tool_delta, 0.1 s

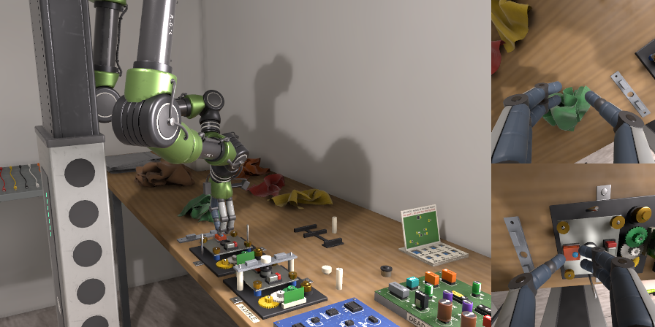R -75 467 1266, 0 100 -1, 46 -1 -89, 20, tips 0 -20 146, 12 16 146, -12 18 146. L -77 383 1498, 26 96 9, -28 16 -95, 34, tips 0 26 145, 12 -25 146, -12 -25 147. Base. Camera 1330, 0 22 98, 100 2 0

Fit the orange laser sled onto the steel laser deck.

R518523483499501474521t500491499i500511500m500511500 L500500500500500500499t500500500i500500500m500500500
